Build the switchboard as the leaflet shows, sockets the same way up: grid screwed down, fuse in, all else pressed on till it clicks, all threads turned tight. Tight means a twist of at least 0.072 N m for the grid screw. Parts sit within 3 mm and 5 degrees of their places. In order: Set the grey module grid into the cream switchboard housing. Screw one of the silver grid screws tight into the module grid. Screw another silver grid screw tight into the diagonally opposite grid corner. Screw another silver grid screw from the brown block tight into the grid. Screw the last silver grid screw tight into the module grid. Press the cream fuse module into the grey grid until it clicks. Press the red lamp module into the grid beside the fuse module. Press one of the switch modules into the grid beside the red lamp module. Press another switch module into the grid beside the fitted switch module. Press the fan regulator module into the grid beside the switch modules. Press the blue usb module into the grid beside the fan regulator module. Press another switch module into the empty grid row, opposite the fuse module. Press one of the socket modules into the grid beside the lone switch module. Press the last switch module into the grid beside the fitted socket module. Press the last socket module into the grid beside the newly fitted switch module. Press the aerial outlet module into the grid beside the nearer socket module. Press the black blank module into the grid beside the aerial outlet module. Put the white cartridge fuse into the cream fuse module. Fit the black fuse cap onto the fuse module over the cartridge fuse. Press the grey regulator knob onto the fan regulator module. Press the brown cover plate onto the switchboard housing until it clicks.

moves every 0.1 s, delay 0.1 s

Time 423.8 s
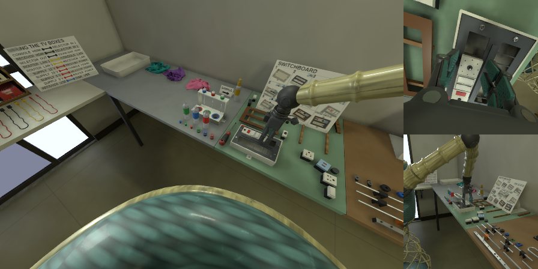C551 R582634357499600500446500416056e645507281

R527495484497504497500e510497480
R539498476496506495500e513496473
R547499470496507494500e515495468
R551499467495508493500e515496465
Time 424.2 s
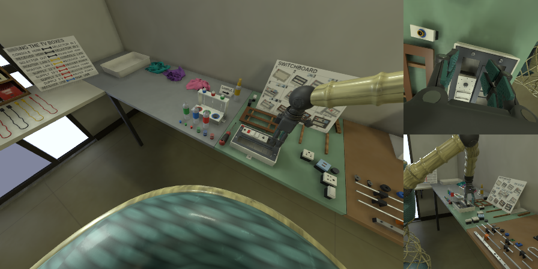C551 R598632347505600496439500421056e651506269

R553498467494509493500e514497465
R554499466494509493500e513498465
R554499466494508493500e512499466
R554499466493508493500e511500468
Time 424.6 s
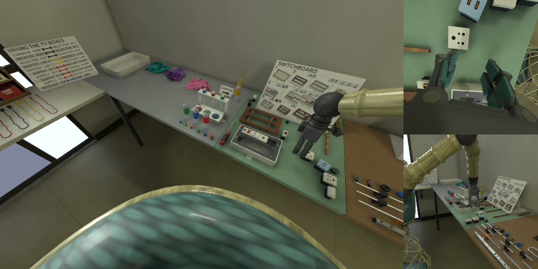C551 R621632333513598487430500429056e657506253

R551498469493508493500e509501471
R545498472494507494500
R534501478495505495500
R521506486497504497500
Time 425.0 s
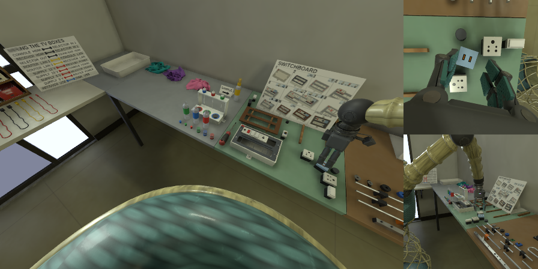C551 R640632321518596478423500436056e661506241

R510510494498502498500
R504511498e502505506
R501508500
R500504500
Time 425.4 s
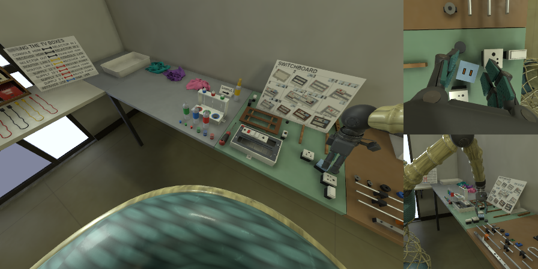C551 R643636319519595476422500438056e662508242

R499501500
hold
hold
hold
R499502500
